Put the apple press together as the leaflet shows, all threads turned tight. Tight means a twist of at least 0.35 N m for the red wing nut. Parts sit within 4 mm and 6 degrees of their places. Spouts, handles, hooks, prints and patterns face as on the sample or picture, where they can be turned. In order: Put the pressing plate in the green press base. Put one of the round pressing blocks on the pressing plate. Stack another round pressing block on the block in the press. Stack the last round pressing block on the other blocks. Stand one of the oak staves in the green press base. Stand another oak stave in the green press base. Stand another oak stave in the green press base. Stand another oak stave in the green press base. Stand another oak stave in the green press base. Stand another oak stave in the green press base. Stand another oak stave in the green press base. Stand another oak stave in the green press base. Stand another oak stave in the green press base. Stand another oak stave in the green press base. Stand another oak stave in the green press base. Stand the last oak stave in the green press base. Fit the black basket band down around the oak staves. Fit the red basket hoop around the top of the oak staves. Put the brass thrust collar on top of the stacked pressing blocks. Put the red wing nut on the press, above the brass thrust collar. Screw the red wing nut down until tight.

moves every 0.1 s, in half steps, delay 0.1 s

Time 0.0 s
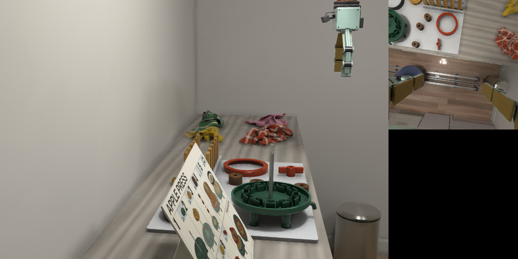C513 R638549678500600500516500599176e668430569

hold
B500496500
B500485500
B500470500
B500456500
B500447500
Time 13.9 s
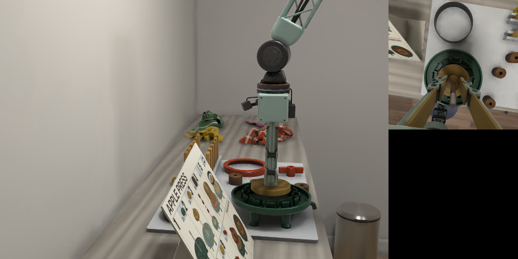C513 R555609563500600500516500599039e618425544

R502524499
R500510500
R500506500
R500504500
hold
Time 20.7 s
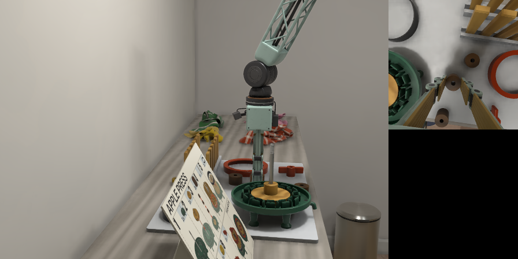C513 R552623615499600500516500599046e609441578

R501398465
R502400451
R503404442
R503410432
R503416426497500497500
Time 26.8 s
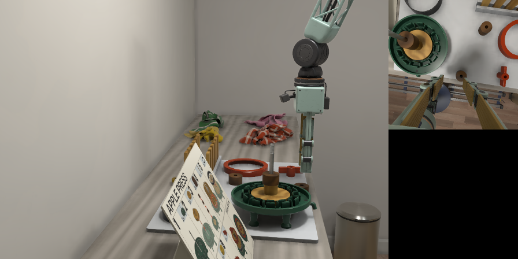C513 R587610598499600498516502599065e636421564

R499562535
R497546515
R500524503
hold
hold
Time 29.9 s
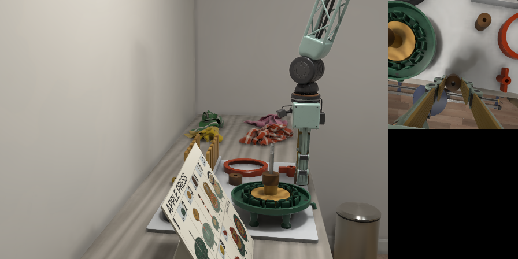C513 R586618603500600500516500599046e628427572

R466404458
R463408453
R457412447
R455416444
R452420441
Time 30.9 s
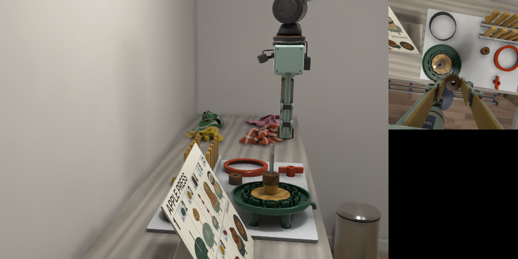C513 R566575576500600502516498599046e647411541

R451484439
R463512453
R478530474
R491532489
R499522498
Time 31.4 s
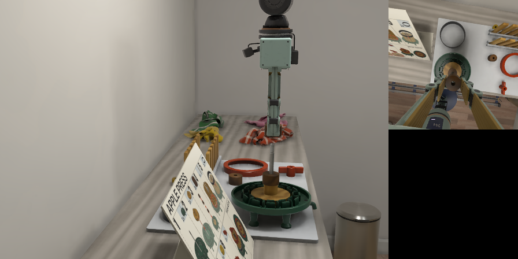C513 R555572563501600501516499599046e642412536

hold
hold
hold
hold
hold
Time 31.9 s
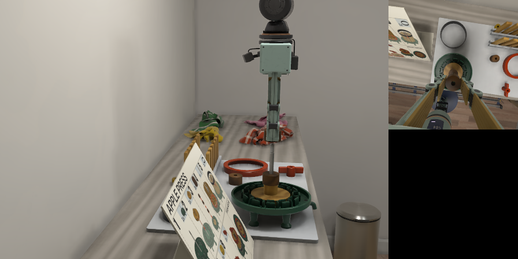C513 R555574563500600500516500599046e641413537

R500508500
R500516500
R500520500
R500522500
R500532500
R500546500
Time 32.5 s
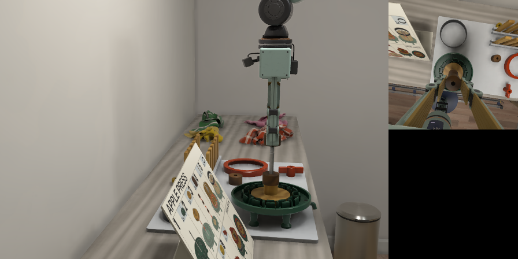C513 R555578563500600500516500599046e638414538

R500558500
R500564500
R500564500
R500558500
R500538500
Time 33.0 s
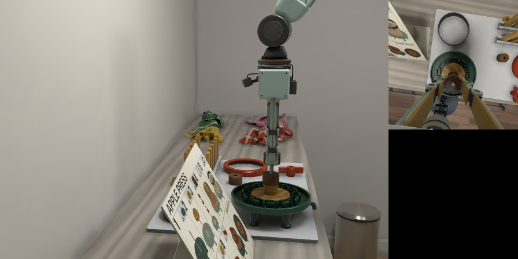C513 R555593563500600500516500599046e628419541

R500522500
R502510499
R500508500
R500506500
hold
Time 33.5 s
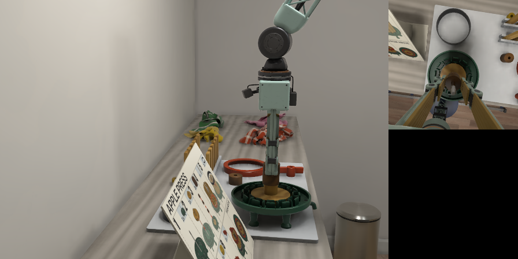C513 R555599563500600500516500599046e624421542

hold
R500504500500500500515
hold
hold
hold
hold
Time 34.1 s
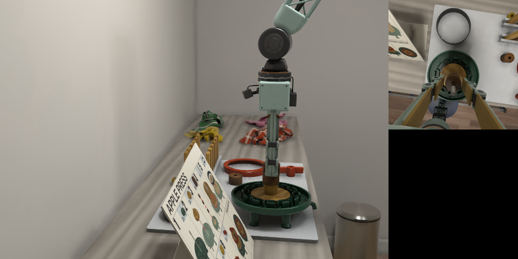C513 R555599563500600500516500599061e624421542

hold
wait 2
R500484500
R500466500
R498444501
R494436505500500500504
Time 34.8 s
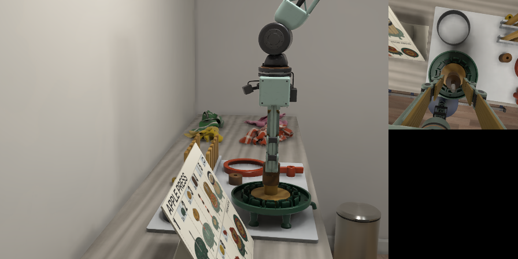C513 R555595563500600500516500599061e626420541

R473446518
R449466533
R426492555
R419508569
R421522583
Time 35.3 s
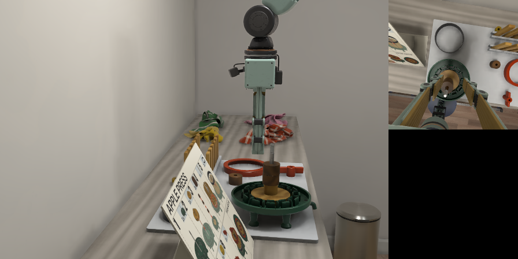C513 R544585571500600500516500599065e628419543

R428530588
R443536596
R457540600
R473546604
R486548607
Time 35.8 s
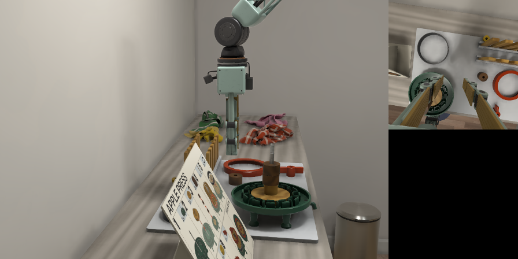C513 R529593594501600498516501599065e612432557

R502554607
R513556605
R525560600
R530562593
R532568581
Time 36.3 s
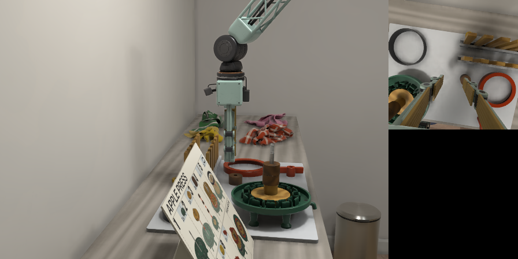C513 R531607620501600498516502599065e605442574

R529568562
R518560537
R510544518
R503524503
hold
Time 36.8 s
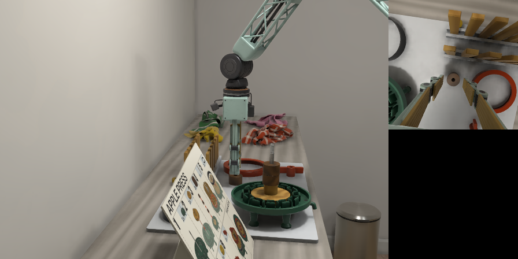C513 R536621631500600499516501599065e603450586

hold
hold
hold
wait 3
R502500499
hold
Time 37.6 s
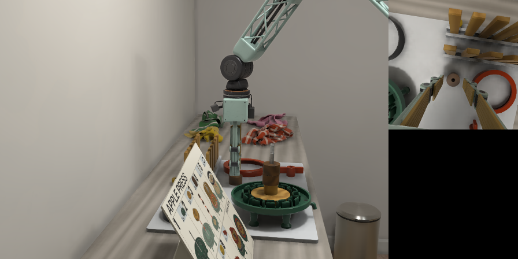C513 R536621631500600500516500599065e602450585

hold
hold
R498510501
R498522501
R498534501
R500538500
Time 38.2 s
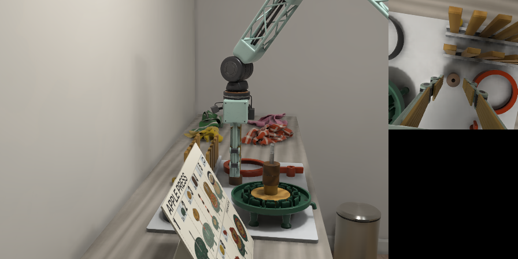C513 R536623631500600500516500599065e601451586

R500532500
R500524500
hold
R500504500
hold
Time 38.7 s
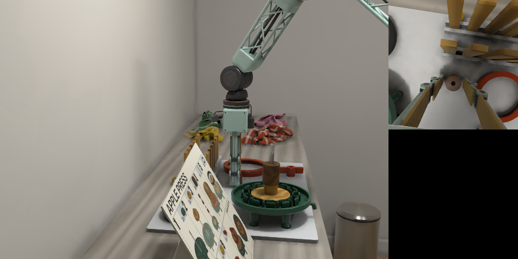C513 R536630631500600500516500599065e598455588

hold
R500500500500500500473
hold
hold
hold
hold
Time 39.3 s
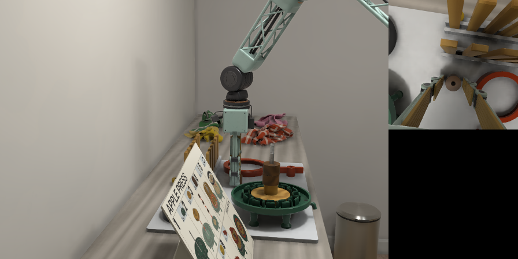C513 R536630631500600500516500599056e598455588

hold
hold
hold
hold
R500498500
R500490500
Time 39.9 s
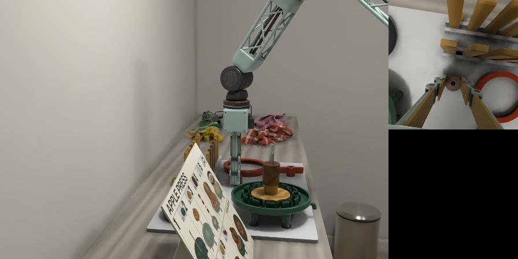C513 R536630631500600500516500599046e598455588

R502474499
R503454495
R506430479
R510412460
R516406442
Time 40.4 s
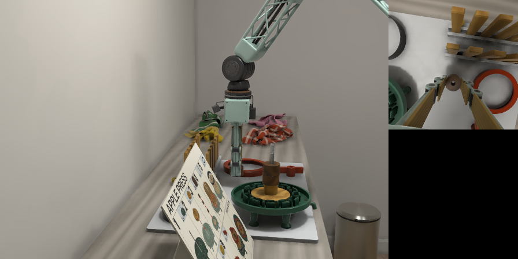C513 R537619628499600500516500599046e603449585

R520408431
R522412424
R524414417
R524418414
R524422411
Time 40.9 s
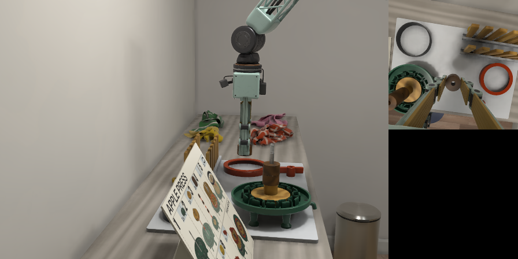C513 R542596609498600502516499599046e616432567

R526426410
R526430407
R528432403
R528436400
R528444400
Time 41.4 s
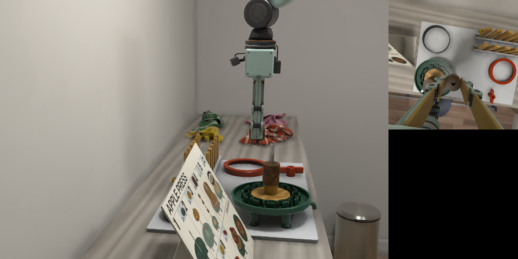C513 R548578586499600502516498599046e631419550

R528454400
R526476410
R520498428
R511522457
R506532482
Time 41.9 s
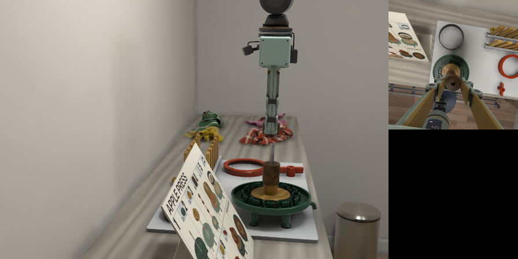C513 R554570564499600502516498599046e643412536

R500526497
hold
hold
hold
R500508500
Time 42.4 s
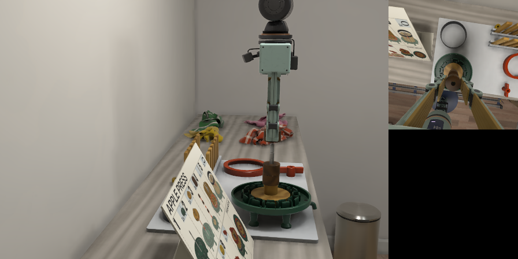C513 R555574563500600500516500599046e641413537

R502516499
R499520498
R502520499
R500532500
R500546500
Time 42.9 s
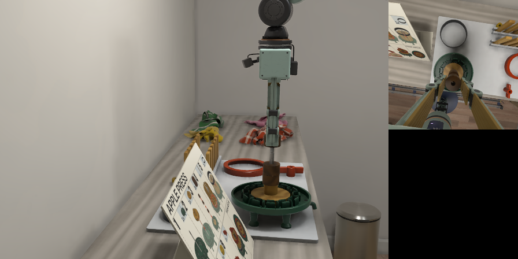C513 R555579562500600500516500599046e639414538

R498554501
R500550500
R502536499
R500522500
R500510500
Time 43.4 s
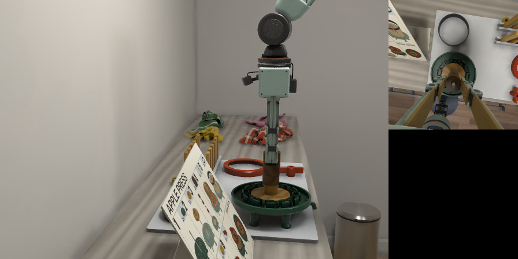C513 R555590562500600500516500599046e631418540

R500508500
hold
hold
R500504500500500500515
hold
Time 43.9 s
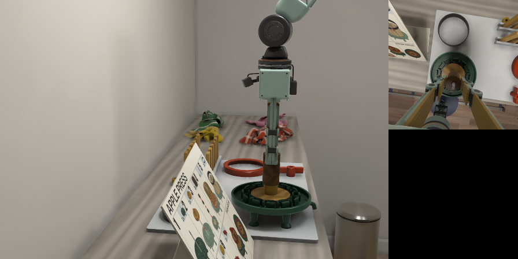C513 R555591563500600500516500599046e630418540

hold
hold
hold
hold
hold
hold
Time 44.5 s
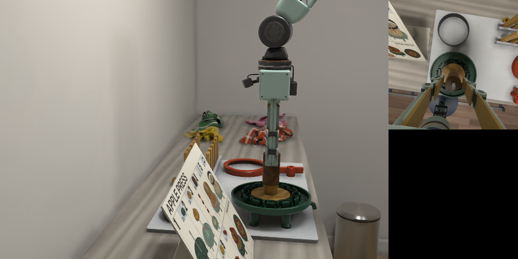C513 R555592563500600500516500599061e630418540

R500482500
R500462500
R502432499
R497414503500502500469
R490414516499506498500
R480430532499514498500
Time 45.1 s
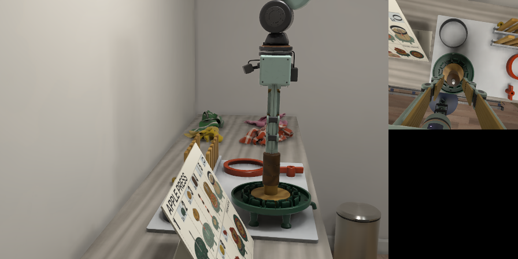C513 R555580563499600500516500599061e638414538

R466458550499524498500
R461478559500534497500
R458494565502540499500
R460502563502540499500
R463506561501540502500
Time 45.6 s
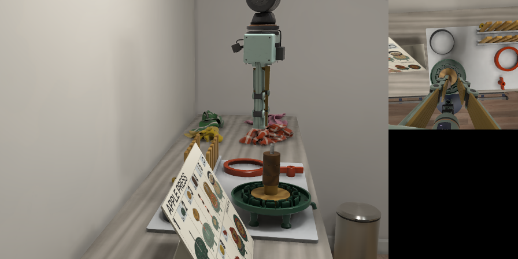C513 R547569574500600499538500593030e637415542

R461510559501540502500
R464512560503540500500
R463514558503540500500
R463518558503540500500
R464520557503540503500
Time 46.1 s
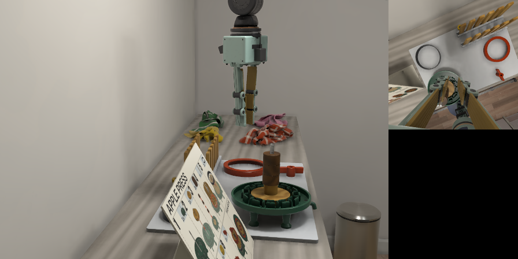C513 R537571590501600499568500573030e627421551

R464522557503540503500
R464522557503540503500
R463524555503540500500
R463526555503540500500
R463528555503540503500
